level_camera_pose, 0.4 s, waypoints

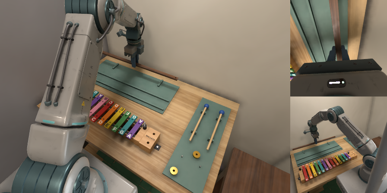R -50 526 727, 0 100 0, 50 0 87, 17. Camera 1436, 0 73 68, 100 -1 0
R488632432500600500550500587017

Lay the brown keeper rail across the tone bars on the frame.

R468628399500600499554501584000
